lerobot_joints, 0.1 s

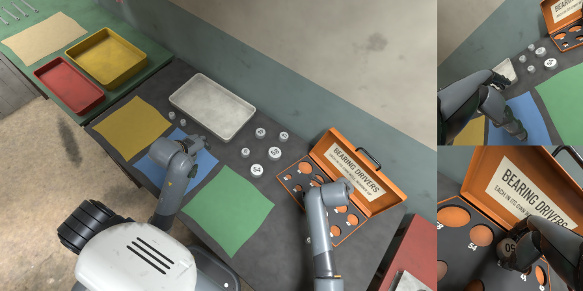R joints 22 36 -30 93 11 -74 59, 635 -280 31, 0 -1 -100, 92 -40 0, 39, tips 16 17 124, 26 73 125, 6 73 124, -14 43 56. L joints -3 -9 -15 144 -16 -105 2, 421 200 173, 0 0 -100, -100 0 0, 96, tips 17 13 122, 29 -106 123, 6 -107 125, -18 -107 121. Torso joints 658. Base. Camera 133 -75 977, 40 26 -88, 54 -84 0
{"right_j1.pos": 22.3, "right_j2.pos": 36.3, "right_j3.pos": -29.9, "right_j4.pos": 93.4, "right_j5.pos": 10.9, "right_j6.pos": -73.9, "right_j7.pos": 59.0, "right_grip.pos": 41, "right_thumb_x.pos": 16.0, "right_thumb_y.pos": 17.4, "right_thumb_z.pos": 123.6, "right_index_x.pos": 25.9, "right_index_y.pos": 73.3, "right_index_z.pos": 124.9, "right_middle_x.pos": 5.6, "right_middle_y.pos": 73.5, "right_middle_z.pos": 124.3, "right_ring_x.pos": -13.6, "right_ring_y.pos": 43.1, "right_ring_z.pos": 56.0, "left_j1.pos": -3.4, "left_j2.pos": -8.5, "left_j3.pos": -15.5, "left_j4.pos": 143.7, "left_j5.pos": -16.3, "left_j6.pos": -104.9, "left_j7.pos": 1.5, "left_grip.pos": 100, "left_thumb_x.pos": 16.9, "left_thumb_y.pos": 12.7, "left_thumb_z.pos": 122.0, "left_index_x.pos": 29.1, "left_index_y.pos": -106.0, "left_index_z.pos": 123.5, "left_middle_x.pos": 5.6, "left_middle_y.pos": -106.9, "left_middle_z.pos": 124.6, "left_ring_x.pos": -18.0, "left_ring_y.pos": -107.0, "left_ring_z.pos": 121.0, "t1.pos": 658.2, "forward.pos": 0.0, "left.pos": 0.0, "turn_left.pos": 0.0}

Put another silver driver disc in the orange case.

{"right_j1.pos": 22.3, "right_j2.pos": 36.2, "right_j3.pos": -30.0, "right_j4.pos": 92.9, "right_j5.pos": 10.8, "right_j6.pos": -73.6, "right_j7.pos": 59.1, "right_grip.pos": 25, "right_thumb_x.pos": 17.7, "right_thumb_y.pos": 37.3, "right_thumb_z.pos": 119.6, "right_index_x.pos": 24.9, "right_index_y.pos": 63.3, "right_index_z.pos": 122.9, "right_middle_x.pos": 5.6, "right_middle_y.pos": 64.3, "right_middle_z.pos": 121.4, "right_ring_x.pos": -13.5, "right_ring_y.pos": 43.1, "right_ring_z.pos": 55.9, "left_j1.pos": -3.4, "left_j2.pos": -8.5, "left_j3.pos": -15.5, "left_j4.pos": 143.7, "left_j5.pos": -16.3, "left_j6.pos": -104.9, "left_j7.pos": 1.6, "left_grip.pos": 100, "left_thumb_x.pos": 16.9, "left_thumb_y.pos": 12.7, "left_thumb_z.pos": 122.0, "left_index_x.pos": 29.1, "left_index_y.pos": -106.0, "left_index_z.pos": 123.5, "left_middle_x.pos": 5.6, "left_middle_y.pos": -106.9, "left_middle_z.pos": 124.6, "left_ring_x.pos": -18.0, "left_ring_y.pos": -107.0, "left_ring_z.pos": 121.0, "t1.pos": 658.3, "forward.pos": 0.1, "left.pos": 0.0, "turn_left.pos": 0.0}
